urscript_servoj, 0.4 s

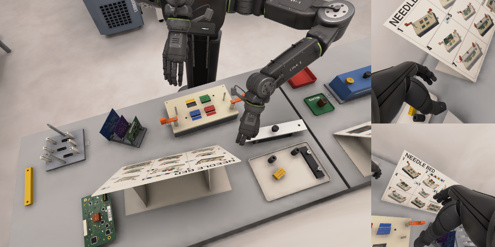R joints 141 11 -114 102 100 -67 86, 473 39 343, 0 0 -100, 100 0 0, 81, tips 13 -10 103, 18 89 104, 3 90 105, -11 90 102, -24 88 86. L joints 107 61 -119 110 61 -49 58, 554 266 128, 1 0 -100, -100 7 -1, 46, tips 12 -10 105, 20 -69 105, 5 -69 105, -8 -34 56, -18 -33 50. Torso joints 737. Base. Camera 875 169 794, -44 -16 -89, -22 97 -7
servoj([2.4677, 0.1947, -1.9812, 1.7857, 1.7502, -1.1745, 1.5059]) # right
rq_move(0) # right
set_thumb([0.013, -0.010, 0.103]) # right
set_index([0.018, 0.089, 0.104]) # right
set_middle([0.003, 0.090, 0.105]) # right
set_ring([-0.011, 0.090, 0.102]) # right
set_little([-0.024, 0.088, 0.086]) # right
servoj([1.8735, 1.0640, -2.0819, 1.9123, 1.0597, -0.8586, 1.0133]) # left
rq_move(109) # left
set_thumb([0.012, -0.010, 0.105]) # left
set_index([0.020, -0.069, 0.105]) # left
set_middle([0.005, -0.069, 0.105]) # left
set_ring([-0.008, -0.034, 0.056]) # left
set_little([-0.018, -0.033, 0.050]) # left
set_torso([0.737])
set_base([0.000, 0.000, 0.0000])

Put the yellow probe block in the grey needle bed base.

servoj([2.4675, 0.1952, -1.9817, 1.7867, 1.7496, -1.1740, 1.5064]) # right
servoj([1.8614, 1.0356, -2.0858, 1.7413, 1.0346, -0.9673, 1.2206]) # left
set_little([-0.017, -0.033, 0.050]) # left
set_base([0.000, 0.000, -0.0001])
